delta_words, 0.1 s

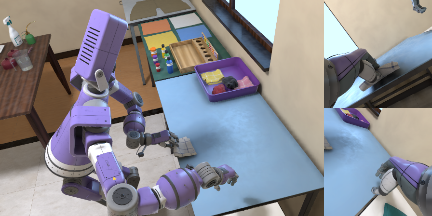R 116 980 617, 3 100 2, 76 -3 65, 37, tips 15 21 124, 21 73 125, 4 73 125, -13 73 122. L -74 1073 919, 59 80 11, -79 60 -14, 0, tips 16 -40 123, 21 -55 125, 4 -55 124, -13 -51 122. Base. Camera 1876, -9 66 75, 99 13 0

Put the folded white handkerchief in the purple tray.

R right 0t500500500i500500500m500500500r500500500 L right 10 up 24 away 1 tipnear 1 tipleft 6 close 1t501492498i500506498m500502500r500500500 B500500500
